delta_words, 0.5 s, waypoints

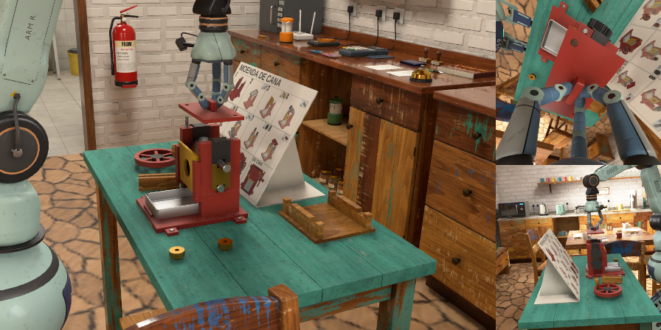R -67 285 1193, 0 100 -1, 91 0 41, 5, tips 0 -19 145, 6 5 144, -3 5 145. Base. Camera 540, 1 34 94, 100 -2 0

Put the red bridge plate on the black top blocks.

R left 2 down 15 away 19 tipaway 0 open 39t500536475i463477457m536476454 B500500500
